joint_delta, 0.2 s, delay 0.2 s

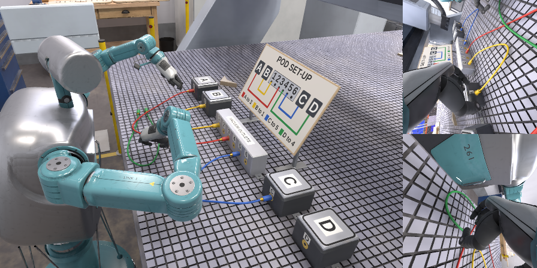R joints 102 33 -79 117 119 -62 -80, 384 13 40, 24 42 -87, -87 50 0, 15, tips 17 26 106, 17 68 108, 6 43 74. L joints 110 73 -70 114 97 -67 -36, 536 293 128, 45 17 -88, -34 94 0, 14, tips 17 -27 106, 17 -68 108, 7 -43 74. Torso joints 179. Base. Camera 259 -858 677, 27 79 -56, 95 -31 1

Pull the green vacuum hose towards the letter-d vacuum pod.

R468495488489488495465499t500500500i500500500m500500500 Lt500500500i500500499m500500499 B500500500
